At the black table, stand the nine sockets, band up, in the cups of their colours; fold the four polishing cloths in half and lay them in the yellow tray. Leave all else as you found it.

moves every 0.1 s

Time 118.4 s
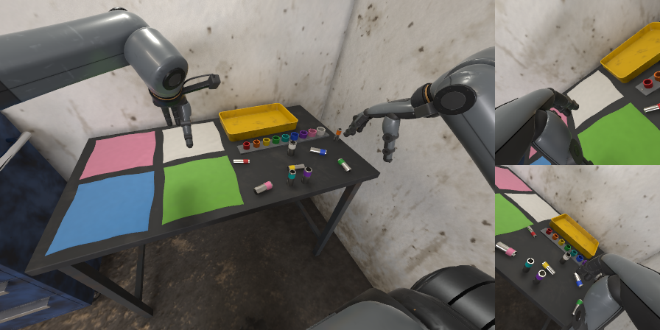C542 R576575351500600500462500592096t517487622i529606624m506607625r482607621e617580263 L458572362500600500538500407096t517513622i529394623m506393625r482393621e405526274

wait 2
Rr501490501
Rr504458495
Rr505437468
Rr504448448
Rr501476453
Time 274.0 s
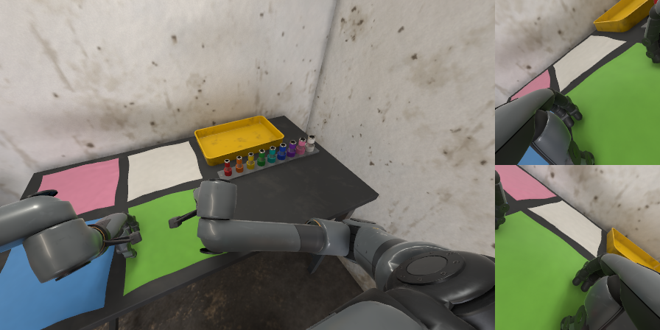C542 R467624330494600500461498592052t517513624i527580625m506581625r484582621e565609303 L423624311504600503539501408052t517487624i527419624m506419625r484419621e373543227

hold
hold
Lm500498501
L500504500
Rt500499499
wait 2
Rt500505500i500495500m500495500r500495500 Lt500495500i500505500m500504500r500505500
R500505500t500506501 Lm500505500
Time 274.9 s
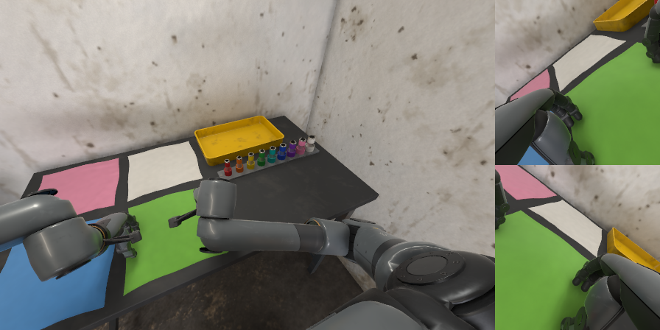C542 R467624330495600499461498592051t517512623i527580625m506581624r484581621e565609303 L423624311504600503539501408051t517487624i527420624m506420624r484420621e373543227

Ri500495500r500495500 L500503499500500500500r500505500
R500504499t500505501i500495500m500501501r500494499 Lt500495500i500505500m500500501r500505500
Ri500495500r501494499 L500504499m500499500r500505500
R500504499500500500500t500505500i500495500r500494500 Lt500495500i500504500r500505500
Rt500506500i499495500r500495500 Li500504500r500505500
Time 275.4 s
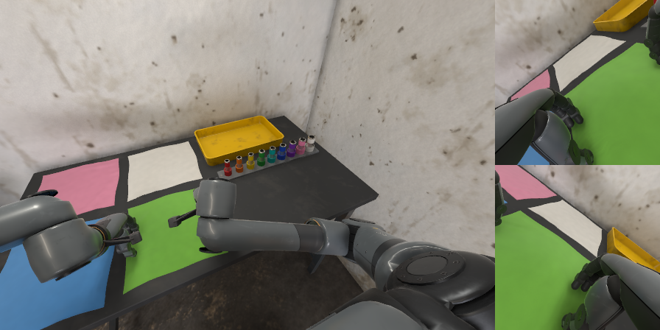C542 R467624330494600500461498592043t517517624i526571625m506582625r485571621e565609303 L423624311504600503539501408044t517484624i526427624m506420624r485428621e373543227

Ri499495500r500496500 L499503501t500495500i500504500r500505500
Rt500506500i499495500m500499500r500495500 Lt500494500i500504500r500505500
Rt500502499i499494500r500495500 Li500504500r500505500
Ri499494500r500495500 L499504501t500499499i500504500r500505500
Ri499494500m500499500r500495500 Li500504500r500505500
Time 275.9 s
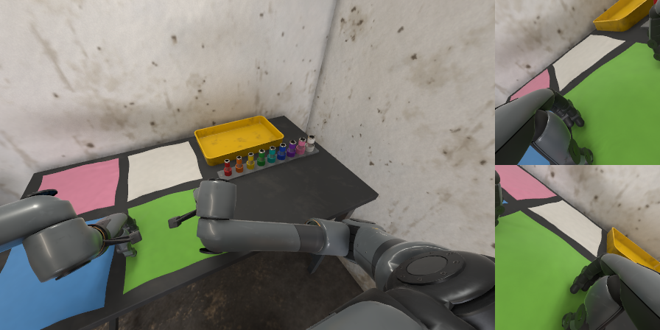C542 R467624330494600500461498592039t517517624i525563625m506582625r486564621e565609303 L423624311504600503539501408040t517483624i525433624m506420624r486435621e373543227

Ri499494500r500495500 L499503501i500504500r500505500
Rt500502500i499494500r500495500 Li500504500r500505500
Ri499494500r500495500 Li500504500r500505500
Ri499493499r500495500 L500504501i500504500r500505500
Ri499493499r500495500 Li500504500r500505500
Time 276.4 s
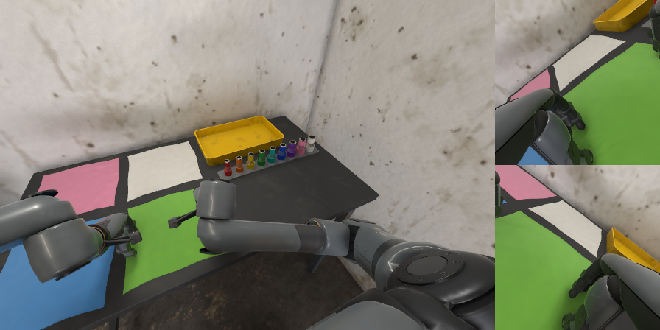C542 R467624330494600500461498592035t517517624i524555625m506582625r487557621e565609303 L423624311504600503539501408038t517484623i525439625m506420624r487443621e373544227

Ri499493499r500495500 Li500505500r500505500
Rt500504500i500498500r500502500 L499503500i500505500r500505500
Rt501517497i500494497m500495499r499507500 Li499505500r500505500
Rt503531492i499487493m500491498 Li499507499r500505500
Rt504538487i499483491m500488498r500503500 L500504500i499507499
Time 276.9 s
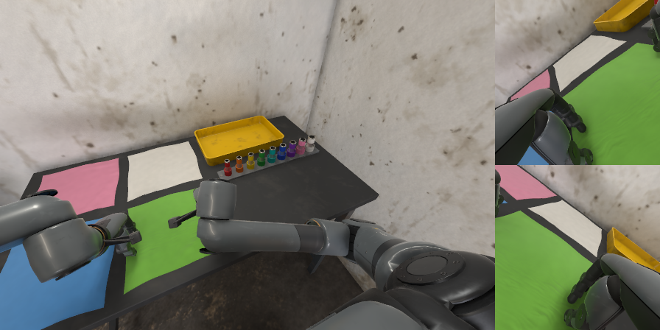C542 R467624330494600500461498592015t517530622i523544622m506580624r486559621e565609303 L423624311504600503539502408035t517483623i524444626m506420624r487450621e373543227

Rt503527490i499487494m500488498r500499500 Lt501492500i500506498m500502500r499488500
Ri499485493m500490499r500497500 Lt502478496i499512495m500506499r499487500
Rt504521491i499483491m500492499r500496500 Lt503466491i498519491m500510498r499490500
Rt505523490m500493499r500495500 Lt504464488i499517492m500512498r500498500
Rt505524490m500493499r500495500 Li499513494m500511498r500503500
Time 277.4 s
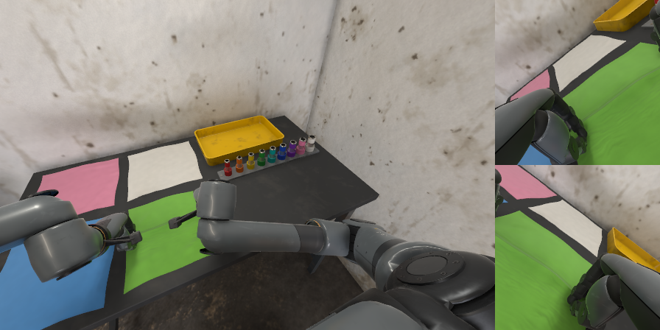C542 R467625330494600500461498592001t515538620i523544623m506567622r487557621e565609303 L423625311504600503539502408006t517463620i523454622m506426623r486440621e373544227

Rr500495500 Lt503479492i499516494m500509499r500504500
Rt506524489r500494497 Lt504480492i499518492m500508499r500505500
Rm500497500r501493497 Lt504478491m500507500r500505500
Lt506476490i499517491m500506500r501506500
Rt508517492r500499500 Lt506476489m500505499
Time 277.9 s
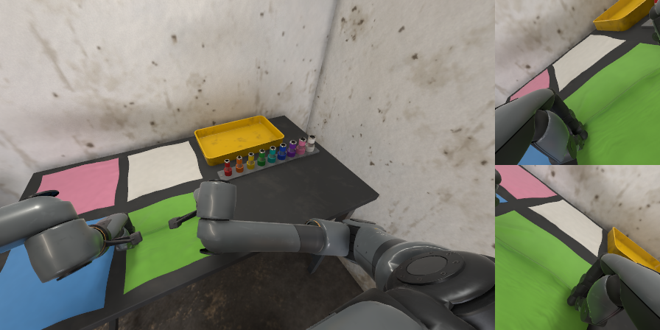C542 R467625330495600500461498592000t512547618i523542622m506562622r487549619e565609303 L423625311504600503539501408000t514460620i523456623m506438622r487447622e373544227

Rr500499500 Lt507476489m500504499r500504499
Lt507477489m500504499r500503499
Rm500497499
Lr500502500
Lt508481491
hold
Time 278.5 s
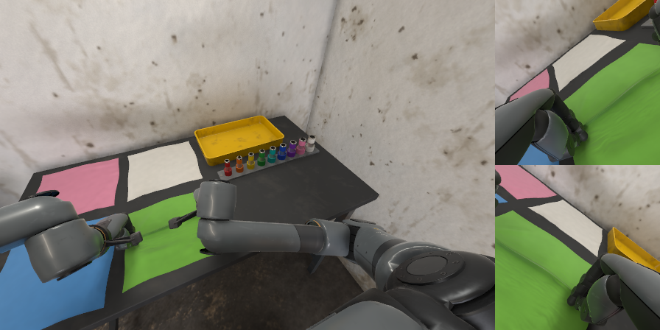C542 R467625330494600500461498592000t513548618i523542622m506562622r487548619e565609303 L424625311504600503539501408000t512454619i523458622m506440622r487452621e373544227

hold
R500501500 L500500499m500504499
R500499500 L500499499t508481490
R500498500 L500498500
R500497500 L500497500
R500495500 L500496500
R500494500 L500494500
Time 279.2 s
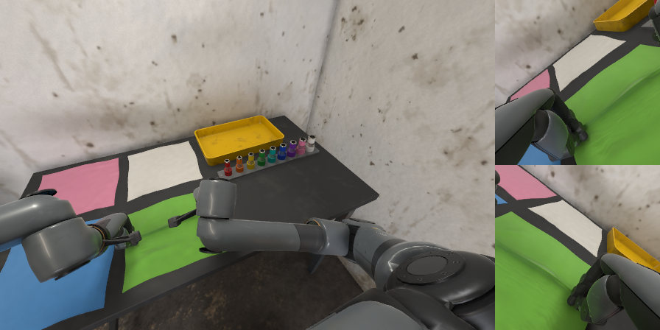C542 R467624330495600499461499592000t513548618i523542622m506561622r487548619e565609303 L424624311504600503539501408000t512454619i523458622m506440622r487452621e373543226

R500492500 L500492500t508481491
R500490500 L500490500i499514492
R500488500 L500488500
R500486500 L500486500
R500483499 L500483500m500505498
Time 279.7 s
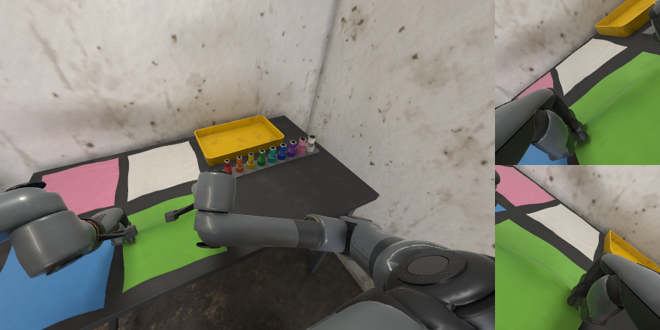C542 R467618330495600499461499592000t513548618i523542622m506561622r487548619e563608304 L424618311504600503539501408000t512453619i523458622m506439622r487452621e373541224

R500479499 L500480500t508481490
R500477500 L500477500
R500476500 L500475500
R500473500 L500474500
R500472499 L500472501
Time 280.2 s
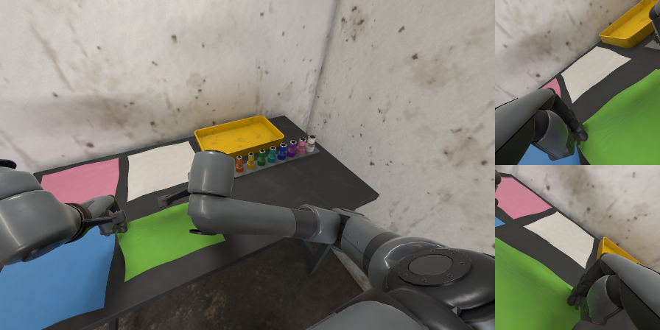C542 R467606329495600499461498592000t513548618i523542622m506561622r487548619e557606308 L423606311504600503539501408000t512453619i523459622m506439622r487452621e374536221

R500472500 L500472500
R500472500e486490512 L500472500
R500473500e488487513 L501473500
R500475500e496478518 L500475500
R500477500e502472521 L500478500
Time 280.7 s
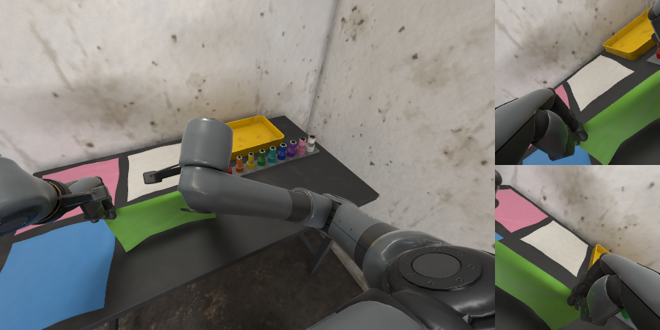C542 R467591329495600500461498592000t513548618i523542622m506561622r487548619e551599315 L424591311504600503539501408000t512453619i523459621m506439622r487452621e375532217

R500480500e505472520 L500482500
R500485500e502480513 L500486500
R500490500e502486508 L500490500
R500495500e502492504 L500495500
L500498500500500499500
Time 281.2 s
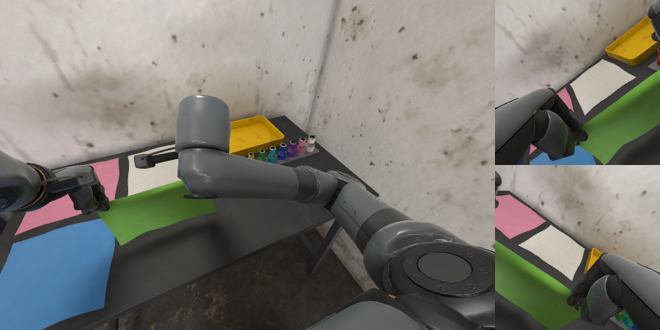C542 R467585330495600499461499592000t513548618i523542622m506561622r487548619e553589322 L424585311504600503539501408000t512453619i523459621m506439622r487452621e375530216

hold
hold
hold
hold
hold
